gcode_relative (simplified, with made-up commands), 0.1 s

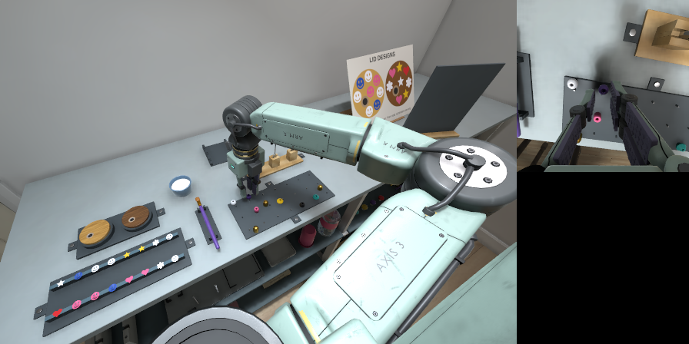R 602 -198 43, 0 0 -100, 18 -98 0, 22. Base. Head -28 45. Camera 228 -38 524, 63 -33 -71, -46 -89 0

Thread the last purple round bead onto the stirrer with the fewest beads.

G91 G1 X0.6 Y-0.2 Z-2.7 A0.0 B0.0 C-0.6 S21.9
